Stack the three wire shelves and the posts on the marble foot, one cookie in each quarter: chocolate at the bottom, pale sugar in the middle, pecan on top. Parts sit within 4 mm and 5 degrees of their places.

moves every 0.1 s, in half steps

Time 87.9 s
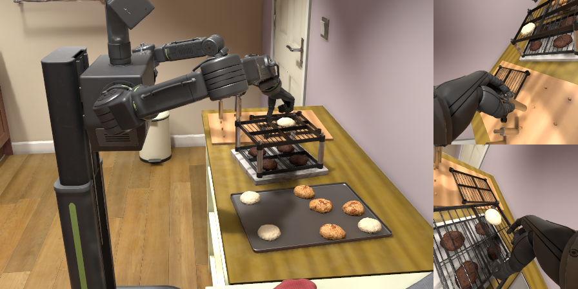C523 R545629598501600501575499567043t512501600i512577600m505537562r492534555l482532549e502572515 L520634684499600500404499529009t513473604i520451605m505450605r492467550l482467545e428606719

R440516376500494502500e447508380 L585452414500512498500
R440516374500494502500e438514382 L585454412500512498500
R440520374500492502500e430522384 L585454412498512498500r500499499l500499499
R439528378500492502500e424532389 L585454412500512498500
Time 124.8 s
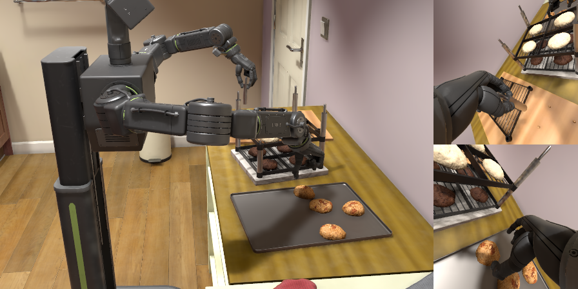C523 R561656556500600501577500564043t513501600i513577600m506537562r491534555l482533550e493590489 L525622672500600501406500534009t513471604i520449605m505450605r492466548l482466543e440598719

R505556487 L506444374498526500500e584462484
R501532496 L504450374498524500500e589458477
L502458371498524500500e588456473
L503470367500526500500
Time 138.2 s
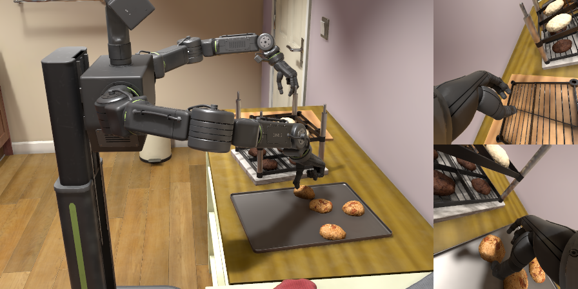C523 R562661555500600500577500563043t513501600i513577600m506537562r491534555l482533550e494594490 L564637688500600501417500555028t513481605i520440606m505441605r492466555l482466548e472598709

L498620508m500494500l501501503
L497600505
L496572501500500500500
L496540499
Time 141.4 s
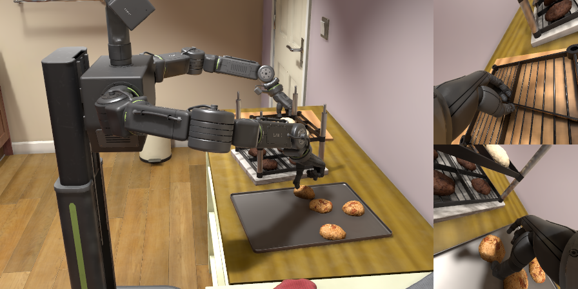C523 R562661555500600500577500563043t513501600i513577600m506537562r491534555l482533550e494594490 L565665689500600500416500555011t512472605i520448605m505449605r492466555l483467550e473608708

L496496499t501489497r500500497
L498484500l500500498
L498470498m499506498r500500498
L498446498r500500498l501500498
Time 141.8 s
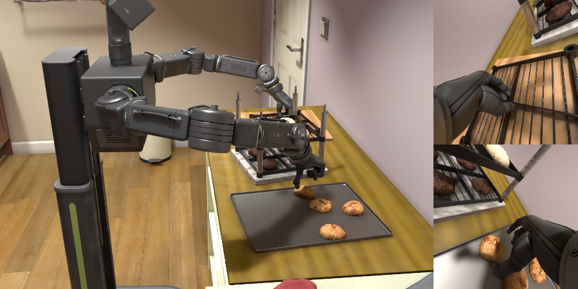C523 R562661555500600500577500563043t513501600i513577600m506537562r491534555l482533550e494594490 L565664689500600500416500555010t513471605i519447605m506449605r492466552l482467547e473607708

L497426497
L497402497t501489496i500505498r500500498l500500498
L496388499t501488496m500507497r500500498
L498378498t501487496i500506498r500500498l500500498
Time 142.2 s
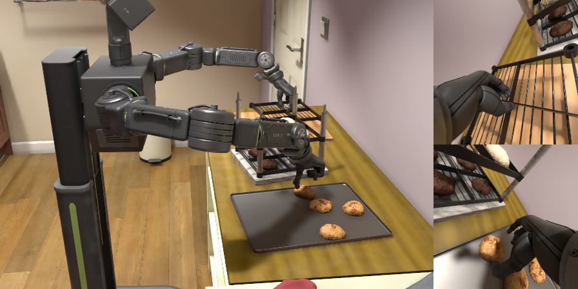C523 R562661555500600500577500563043t513501600i513577600m506537562r491534555l482533550e494594490 L565649689500600500416500555010t513471604i519448605m505449605r492466550l482467545e472603709

L497376495r500499498l500499498e505458495
L496376489500498500500m499507497e512452492
L494378480t501487495
L490380469
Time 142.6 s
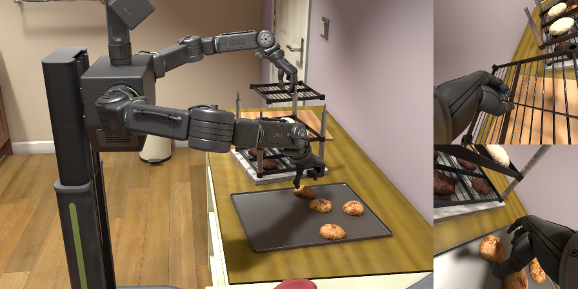C523 R562661555500600500577500563043t513501600i513577600m506537562r491534555l482533550e494594490 L565629688500600500416500554009t513471605i520448605m506449605r492466548l482466543e473596709

L489386459r499499499l500499499
L486392444
L485398431500498500500
L481410418
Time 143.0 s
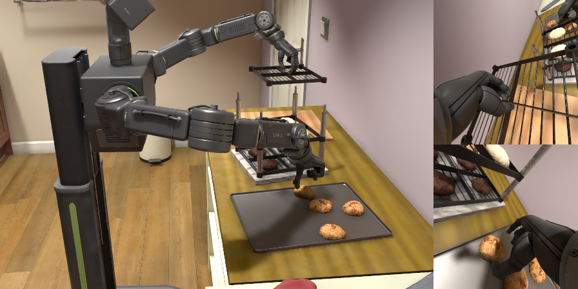C523 R562661555500600500577500563043t513501600i513577600m506537562r491534555l482533550e494594490 L563611680500600500416500554009t513471604i520448605m506449605r491465547l482465543e475589707

L480422407500498500500e513452480
L476442396500496500500e513454480
L473458390e513460480
L472480385500496500500e519474480
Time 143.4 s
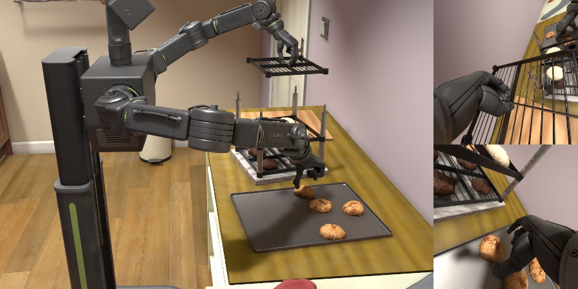C523 R562661555500600500577500563043t513501600i513577600m506537562r491534555l482533550e494594490 L559600663500600500415500552009t513471604i520448605m506449605r491465547l482465543e476582704

L473494381e524480477
L473506381500498500500e526482473
L473510381500498500500
L473510381498496500500
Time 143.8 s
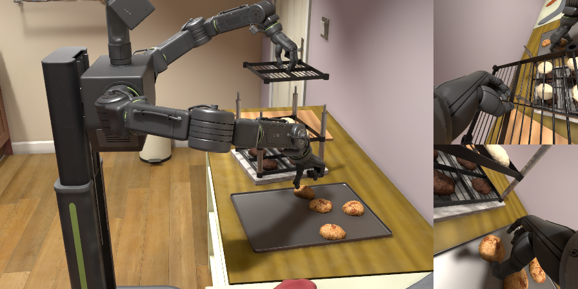C523 R562662555500600500577500563043t513501600i513577600m506537562r491534555l482533550e494594490 L555600643500600501414500551009t512471604i520448605m506449605r491465547l482465543e480579700

L473510381
L473512381498496500500
L472512385e540478450
L476510396500498500500e536478449
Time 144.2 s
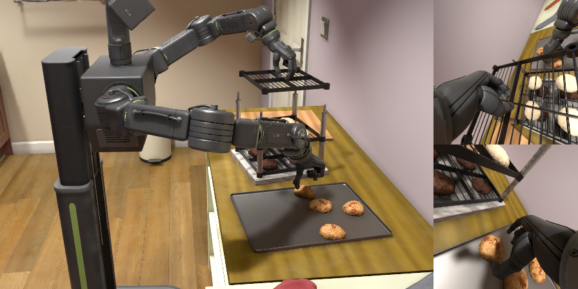C523 R562661555500600500577500563043t513501600i513577600m506537562r491534555l482533550e494594490 L551603623500600500413500549009t513471604i520448605m506449605r491465547l482465543e486576693

L479508411500498500500e531480452
L482506433
L488502454
L491500475
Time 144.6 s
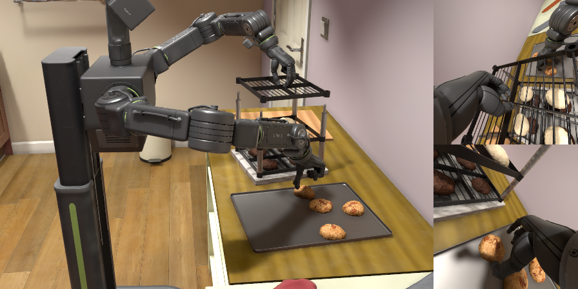C523 R562661555500600501577500563043t513501600i513577600m506537562r491534555l482533550e494594490 L549604610500600501412500548009t512471604i520448605m506449605r491465547l482465543e491573686

hold
L497498497
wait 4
L498498502
L497498503
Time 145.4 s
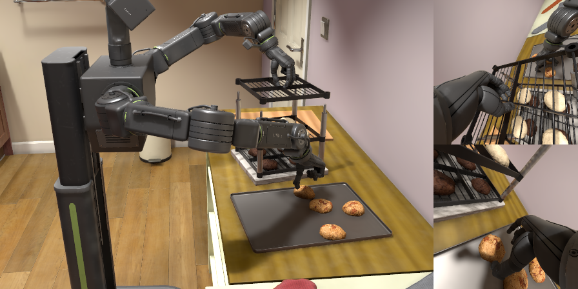C523 R562661555500600501577500563043t513501600i513577600m506537562r491534555l482533550e494594490 L549604609500600500412500548009t512471604i520448605m506449605r491465547l482465543e491573685

hold
hold
Lt501488496m499508496r500499500
hold
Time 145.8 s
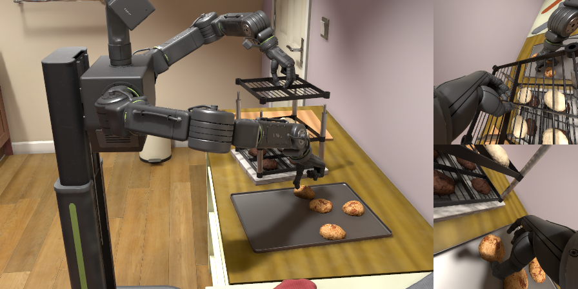C523 R562661555500600501577500563043t513501600i513577600m506537562r491534555l482533550e494594490 L548604609500600500412500548009t512471604i520448605m505449605r491465547l482465543e491573685

hold
Lm500506497l501501502
hold
hold
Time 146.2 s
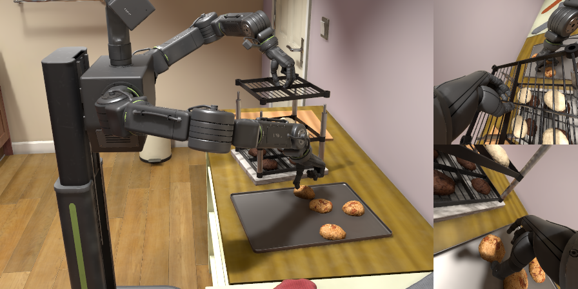C523 R562661555500600501577500563043t513501600i513577600m506537562r491534555l482533550e494594490 L549604609500600500412500548009t512471604i520448605m506449605r491464547l482466544e491573685

L496498499l501500502
Ll501501502
hold
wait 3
L498502502
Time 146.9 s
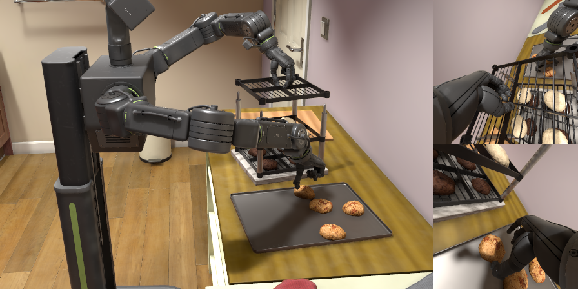C523 R562661555500600501577500563043t513501600i513577600m506537562r491534555l482533550e494594490 L548604609500600500412500548009t512471604i520448605m506449605r491464547l483467546e491573685

L495508503498500500500
L495512503
L495516503498502500500
L498514502
